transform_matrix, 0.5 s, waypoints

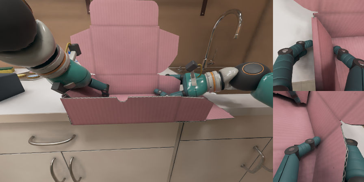R 529 -96 929, 42 85 -32, 85 -24 47, 2, tips 0 -4 143, 12 19 149, -12 12 146. L 497 124 934, 68 -10 -72, -13 -99 2, 53, tips 0 43 146, 12 -19 147, -12 -34 146. Base. Head -3 24. Camera 199 -4 1071, 92 -4 -40, -5 -100 0
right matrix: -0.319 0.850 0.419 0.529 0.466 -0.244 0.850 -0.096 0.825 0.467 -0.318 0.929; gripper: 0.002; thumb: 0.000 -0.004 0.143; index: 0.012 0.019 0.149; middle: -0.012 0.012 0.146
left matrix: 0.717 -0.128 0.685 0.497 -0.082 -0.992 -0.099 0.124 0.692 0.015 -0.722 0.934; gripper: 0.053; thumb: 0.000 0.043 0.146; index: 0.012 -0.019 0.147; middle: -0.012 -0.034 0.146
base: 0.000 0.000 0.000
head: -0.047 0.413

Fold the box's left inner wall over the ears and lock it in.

right matrix: -0.330 0.847 0.417 0.527 0.466 -0.238 0.852 -0.096 0.821 0.475 -0.316 0.918; gripper: 0.001; thumb: 0.000 -0.008 0.144; index: 0.012 0.009 0.146; middle: -0.012 0.012 0.145
left matrix: 0.704 -0.124 0.699 0.498 -0.082 -0.992 -0.093 0.123 0.705 0.008 -0.709 0.928; gripper: 0.019; thumb: 0.000 0.022 0.142; index: 0.012 -0.001 0.141; middle: -0.012 -0.016 0.144
